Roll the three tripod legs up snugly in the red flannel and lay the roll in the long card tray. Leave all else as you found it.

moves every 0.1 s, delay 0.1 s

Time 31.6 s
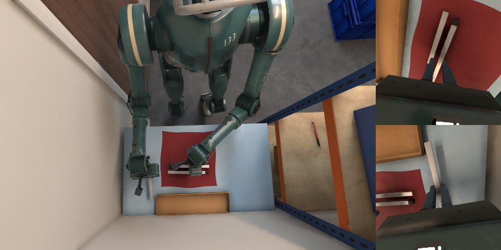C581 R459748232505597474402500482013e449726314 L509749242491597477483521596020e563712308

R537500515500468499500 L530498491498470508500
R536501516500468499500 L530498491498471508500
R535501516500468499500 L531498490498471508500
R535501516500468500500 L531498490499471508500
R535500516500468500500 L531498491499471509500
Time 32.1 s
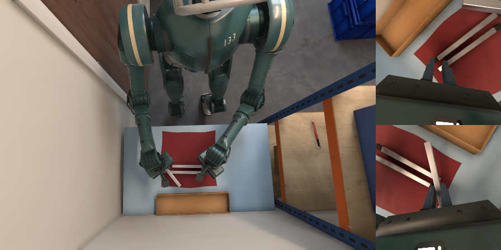C581 R478747240518597481428500430013e448727315 L525747238492594468433518572020e569718314

R535500516500469500500 L531498491498470508500
R535501516500469499500 L532498491498470508503
R535501516500469499500e509497492 L531497491498472508500
R533503515500470499500 L529498492498473508500
R523510511500478500500 L524498493498477506500
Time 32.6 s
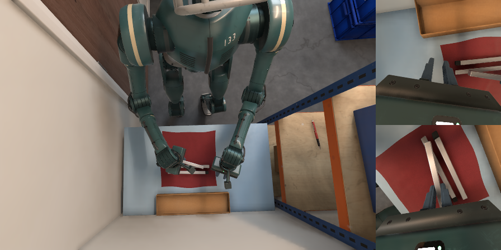C581 R497748249525597494479500402013e449726312 L542746233496592462404507526023e571721319

R513516506500488500500 L519498495499482505500
R505517503 L511499497500490502500
R501513501500499500500
R500508500
R500503500500500500510
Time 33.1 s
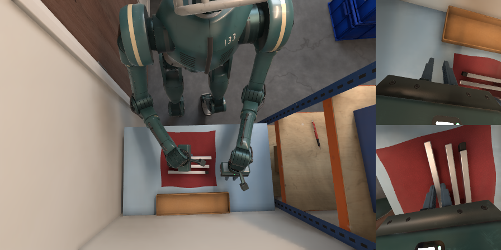C581 R504755252526597500501500400013e451726312 L551745231501592460400500499023e570722320

R500500500500500500507
hold
hold
hold
hold
R500490500
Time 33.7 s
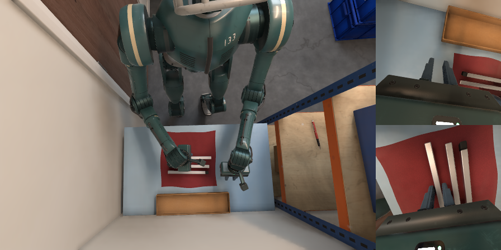C581 R504756252526597500501500400020e451726312 L551745231501592460400501499023e570722320

R500482497500500500540
R500485481
R501495467500500500540
R501499473500500500540
R500500490500500500540
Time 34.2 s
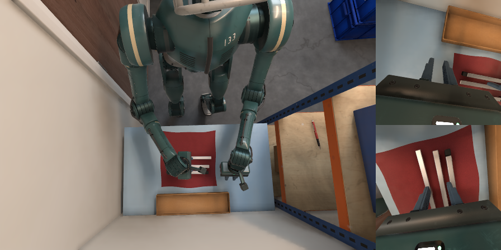C581 R504750243526597500501500400046e453722305 L551746231501592460400501499023e570722320

R499500499500500500540
R499500500500500500540
R500500500500500500540
R500500500500500500533
hold
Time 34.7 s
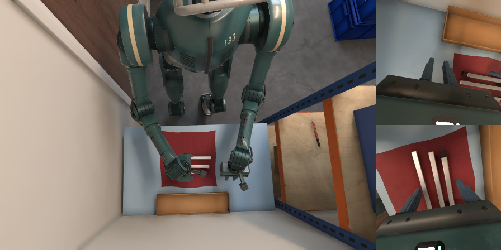C581 R504750242526597500501500400091e453721303 L551746231501592460400501499023e570722320

hold
hold
R500501500
R500506500
R500511501
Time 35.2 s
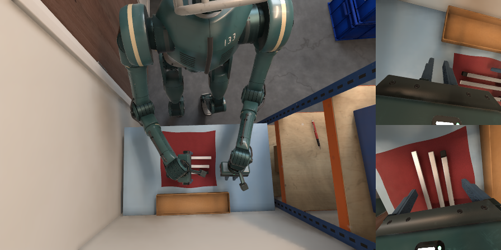C581 R504751242526597501501500400110e453721303 L551745231501592460400501499023e570722320

R500512500
R500510500
R500506500
hold
hold
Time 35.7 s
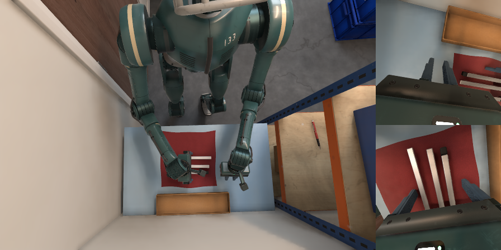C581 R504755242526597500501500400110e453721304 L551745231501592460400501499023e570722320

R500500500500500500460
R500500500500500500460
R500500500500500500460
R500500500500500500460
R500500500500500500460
R500500500500500500460
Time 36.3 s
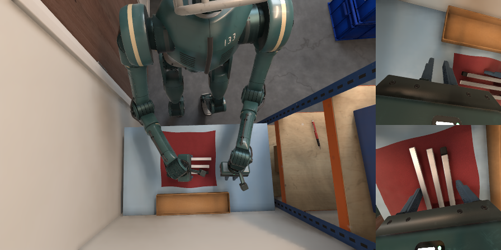C581 R504755242526597500501500400079e453721304 L551745231501592460400501499023e570722320

hold
hold
hold
hold
hold
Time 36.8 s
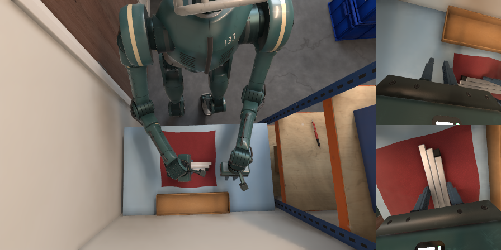C581 R504755242526597500501500400041e453721304 L551745231501592460400501499023e570722320

hold
R500500500500500500509 L495501498
R500497500500501500507 L489502496
R497486498499506499500 L485503494
R494476495499512499494 L483504493
R489480491498521498500e502503504 L481504492
R485490488498528498495e503506510 L479504491
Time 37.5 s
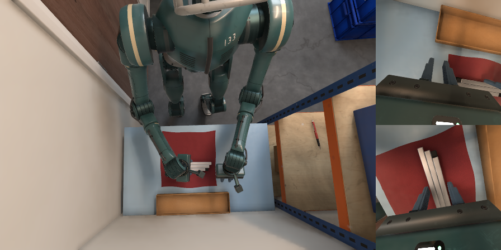C581 R502749240527596496488499401044e453722305 L544747228501592460400501499023e566720317

R482498487498532498500 L479505491
R482499486498533497496 L480504491
R482500486497533497500 L483504493
R482500486497533498495 L485503494
R481500487498533498500 L488506495
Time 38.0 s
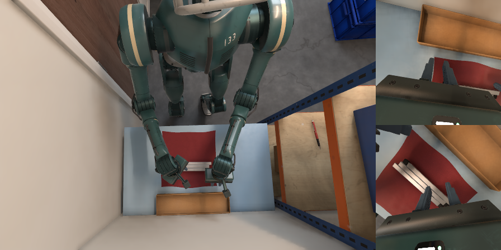C581 R494747234524594478439497421035e454725310 L535749224501592460400501499023e560717313

R481499487498533498496 L491507496
R481499487497533498500 L495508498
R481500487497533498496 L497508499
R481505487498532498500 L498508499
R482510486498529498500 L499506499
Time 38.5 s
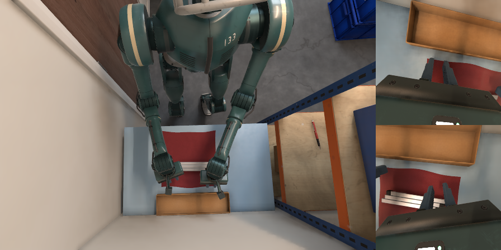C581 R484747227510592463405498470022e459727314 L530753222501592460400501499023e558715312

R488514488498519499500 L500503500
R495515491499508500500
R499510496
hold
R500501500
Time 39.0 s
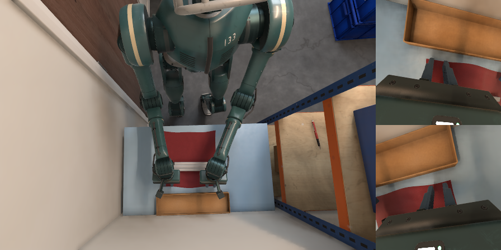C581 R478753222500591459400500499022e462726314 L530755222501592460400501499023e557715313

hold
R500501500 L500502500
R496505500 L501506500
R493510500 L502510500
R494509500 L501508500
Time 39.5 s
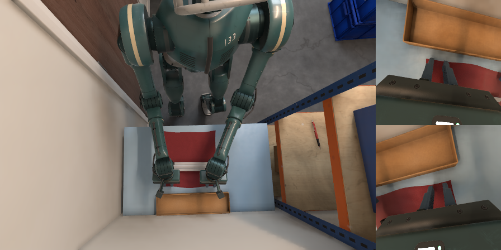C581 R477755222500591459400500499022e461727314 L531757222501592460400501499023e558716313

R498505500 L500504500
R499503500 L500503500500500500497
R500503500500500500490 L500503500500500500490
R501503500 L499503500500500500490
R503502500501500500490 L497503500500500500493
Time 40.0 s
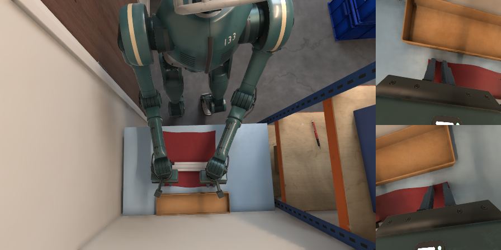C581 R476756222500591459400500499020e460727315 L531758222501591459400500499013e558716313

R506502500501500500494 L495503500500500500495
R506502500500500500495 L495503500
R505502500 L495502501
R504502500 L496502501
R503502500501500499500
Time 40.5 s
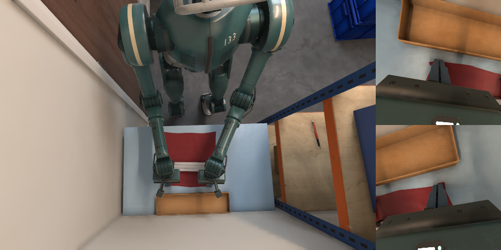C581 R478756222500591459400500499002e462727315 L528758222501591459400500499002e557715313

hold
hold
R501494504496500500500 L499494503497500501500
R502486508492500500500 L499486508493500501500
R501481514489500500500 L499481514489500501500
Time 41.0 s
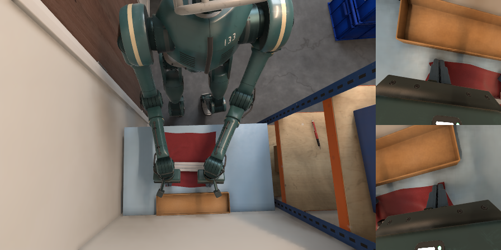C581 R479755223500590456400500499002e461728318 L528756223500590456400500499002e557718316

R501481519487501500500 L499482519487500501500
R500486523486501500500 L500486523486500500500e514521531
R500491525486500500500 L500490525486500500500e518519532
R499497525486500500500 L500497525486500500500
R500502524485500500500 L500503524485500501500
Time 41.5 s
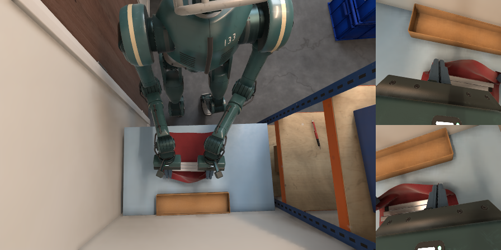C581 R479747233500578437400500499002e459733334 L528749233500578438400500499002e563727329

R500507520487500500500 L500507520488500501500
R500509514491500500500 L500509514491500500500
R500506506 L499506506
L500503502
R500501500500500500500
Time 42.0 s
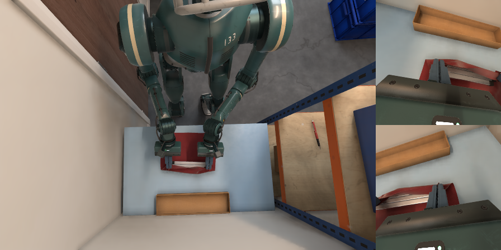C581 R480750241500565424400500499002e455734352 L527751242500565424400500500002e568732344

hold
hold
R500500500
hold
R500500500500500500514 L500500500500500500514
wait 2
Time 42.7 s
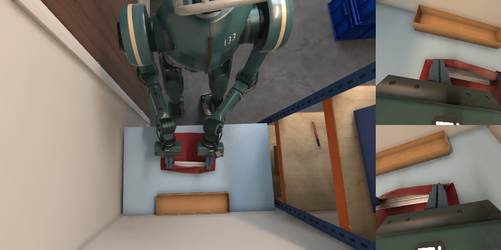C581 R479750242500565424400500499005e455734352 L528751242500565424400500500005e568732344

hold
R500497506501500500500 L500497506501500500500e505500499
R501492518504500500500 L499492518504500500500e507501503
R504491531511500500503 L498492531511500500503e506501502
R507497542520500500500e505500502 L496498542520500500500e500500499
